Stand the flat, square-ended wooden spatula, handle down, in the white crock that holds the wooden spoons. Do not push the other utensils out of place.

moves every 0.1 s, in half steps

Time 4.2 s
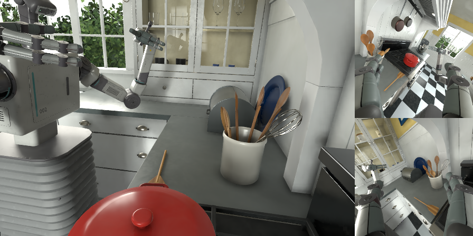C520 R443501353571507570565530430126t500425646i512574647m488574647e366582325 L465496496528507404413459472126t500575645i512426647m488426647e428582562

R498498501 L496498501
hold
hold
R497496503 L499498502
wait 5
L498500499t500499500i500501500m500501500
L502510487506502498500t500494500i500506500m500506500
L506526469513504496500t500488500i500512500m500512500
R498498501 L513544450522506491500t500488500i500512500m500512500
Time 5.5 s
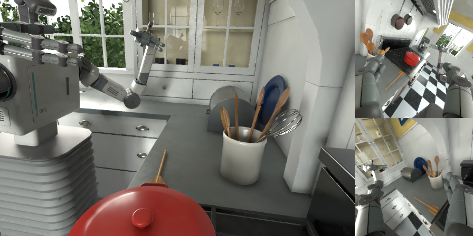C520 R443501353571507570565530430126t500425646i512574647m488574647e366582325 L466499493527511404413461471120t500569646i512432647m488432647e428582562

L516556435530508489500t500490500i500511500m500511500
L517566424534510488500t500493500i500511500m500511500
L518572420536510487500t500495500i500511500m500511500e520484490
L518574420538510487500t500495500i500511500m500511500e527482484
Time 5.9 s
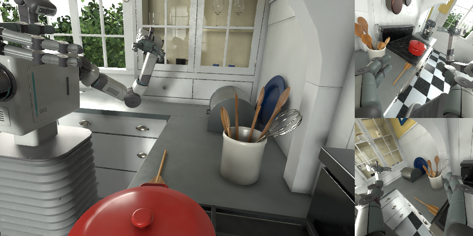C520 R443501353571507570565530430126t500425646i512574647m488574647e366582325 L469511480522528407409473470097t500559646i512445647m488445647e431580561

L517572422538510487500t500494500i500511498m500511498e530478481
L515572423536510489500t500493499i500511493m500511493e531476477
L513572423536510489500t500492499i500512488m500512488e533476472
L513572423538510487500t500491498i500512486m500512486e534474467
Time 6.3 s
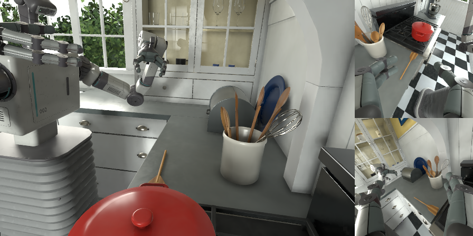C520 R443501353571507570565530430126t500425646i512574647m488574647e366582325 L474529461519553417404491472072t500550645i512461641m488461641e437575557

L511572424538510487500t500491495i500511490m500511490e536474460
L510572426538510487500t500491492i500511495m500511495e535476455
L508574427536510487500t500490488i500503498m500503498
L508572427538510487500t500488488i500505499m500505499
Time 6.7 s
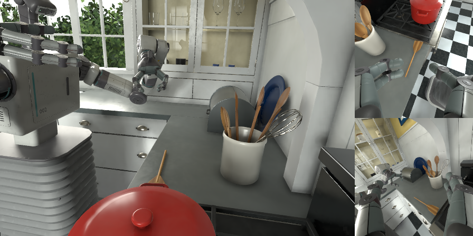C520 R443501353571507570565530430126t500425646i512574647m488574647e366582325 L476545446519572433402506479048t500538637i512473631m488473631e444570547

L507572429538510487500t500490492
L507576429538512489500t500492496
L508580429537512491500t500494499i500501500m500501500
L510582428538510493500t500502503i500504499m500504499e520484419
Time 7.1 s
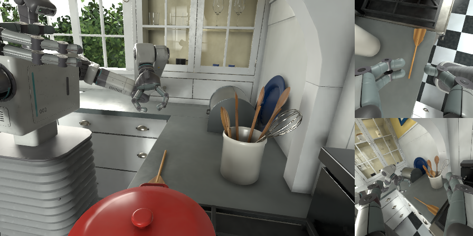C520 R443501353571507570565530430126t500425646i512574647m488574647e366582325 L478560433520585451402517489035t500528629i512476630m488476630e451564534

L511586430538510493500t500498500i500500501m500500501e514486413
L513590436537510498500e510486412
L516596441535508505500t500497499i500498501m500498501e504488413
L520598453532506511500i500499500m500499500e498492415
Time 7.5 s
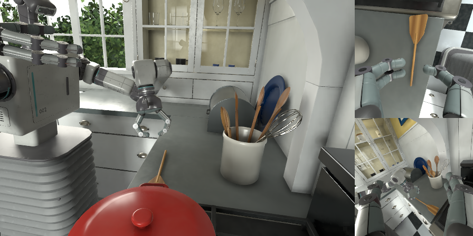C520 R443501353571507570565530430126t500425646i512574647m488574647e366582325 L481582417518595476402519503032t500525629i512476631m488476631e453562516

L522602460530504516500e491496413
L523590470525502520500e489496420
L519580478520500519500
L513556488515500514500
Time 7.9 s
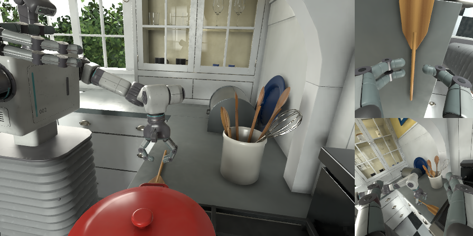C520 R443501353571507570565530430126t500425646i512574647m488574647e366582325 L486602410504600495400505507032t500525630i512476631m488476631e451561500

L508536493509500510500
L504516499
hold
hold
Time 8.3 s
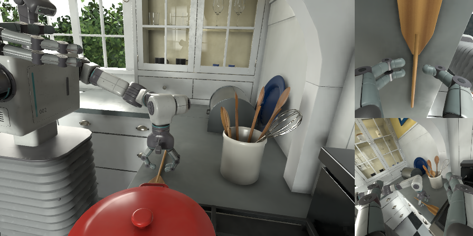C520 R443501353571507570565530430126t500425646i512574647m488574647e366582325 L487607409500600500400500508032t500525630i512476631m488476631e450560496

L498496501500500500500
hold
hold
hold
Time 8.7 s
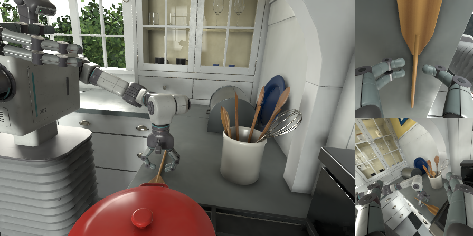C520 R443501353571507570565530430126t500425646i512574647m488574647e366582325 L487607409499600500400499508032t500525630i512476631m488476631e450560495

hold
L497494505
L497494505
L497494505
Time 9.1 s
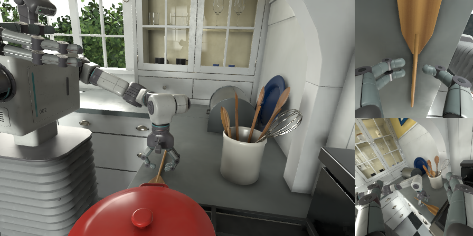C520 R443501353571507570565530430126t500425646i512574647m488574647e366582325 L487607409500600500400500508032t500525630i512476631m488476631e450560496

hold
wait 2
L499498502t500499500i500501500m500501500
L499504502
L497508503
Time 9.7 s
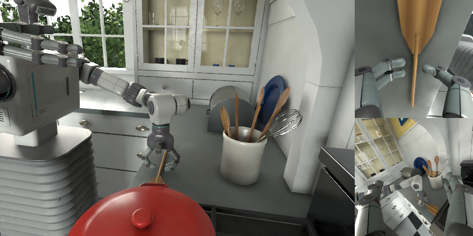C520 R443501353571507570565530430126t500425646i512574647m488574647e366582325 L487607409500600500400500508031t500524630i512476631m488476631e450560496

L497510503t500497499i500503499m500503499
L499508502t500499500i500501500m500501500
L499510502t500498499i500502499m500502499
L497510503t500494497i500506498m500506498
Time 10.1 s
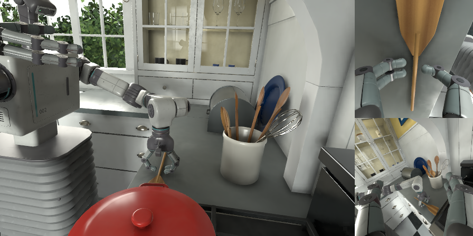C520 R443501353571507570565530430126t500425646i512574647m488574647e366582325 L487610409500600500400500508027t500522629i512478630m488478630e449561496

L497510503t500501500i500501500m500501500
L499508502t500497499i500503499m500503499
L499508502t500502502i500498501m500498501
L499508502
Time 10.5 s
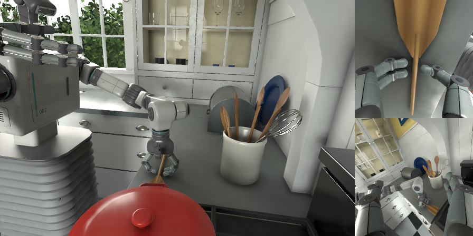C520 R443501353571507570565530430126t500425646i512574647m488574647e366582325 L487612410499600500400499508023t500520629i512481630m488481630e449562496

L499510502
L499496502i500499501m500499501
hold
L499498502
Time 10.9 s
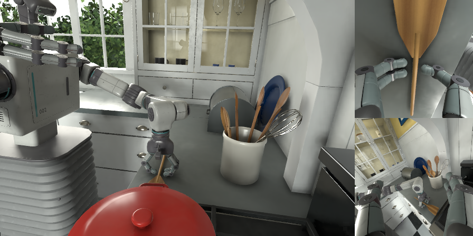C520 R443501353571507570565530430126t500425646i512574647m488574647e366582325 L487613410500600500400500508025t500521629i512480630m488480630e449562496

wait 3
Lt500499500
Lt500498500i500501500m500501500
L499500502t500493497i500505498m500505498
Lt500489494i500509496m500509496
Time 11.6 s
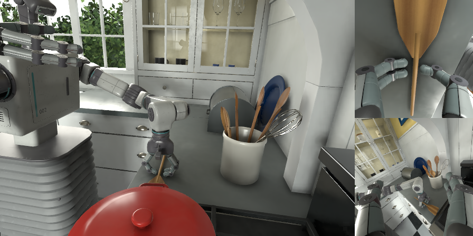C520 R443501353571507570565530430126t500425646i512574647m488574647e366582325 L487613410500600500400500508018t500517628i512482629m488482629e449562496

Lt500488494i500510496m500510496
Li500508497m500508497
Lt500495499i500506499m500506499
Lt500494498
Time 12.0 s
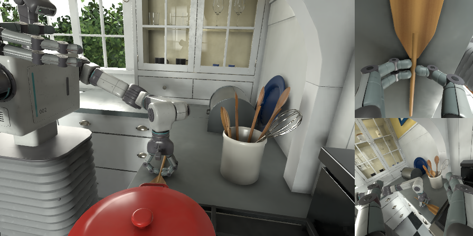C520 R443501353571507570565530430126t500425646i512574647m488574647e366582325 L487613410500600500400500508005t500511626i512488628m488488628e449562496

Lt500493497i500506498m500506498
R499498504t500503500i500498500m500498500 Lt500492496i500507498m500507498
R508500514501502504500t500508500i500492500m500492500 L499490504499500498500i500508497m500508497
R519502528501502510500t500512500i500488500m500488500 L499478504t500491495
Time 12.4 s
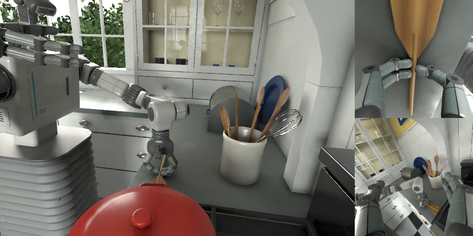C520 R445501354572508569564532430121t500431646i512568647m488568647e366582325 L487612410500600500400500508004t500511627i512489629m488489629e449562496

R532504545503504518500t500511500i500489500m500489500 L500460506498500499500t500490495i500509497m500508497
R541504555502504522500t500508499i500490499m500490499 L498442507496500499500t500490494i500509496
R548506563503504524500t500506500i500489500m500489500 L499424511494498500500t500489494m500509496
R551506567505506526500t500505500i500489500m500489500 L501406512494498500500
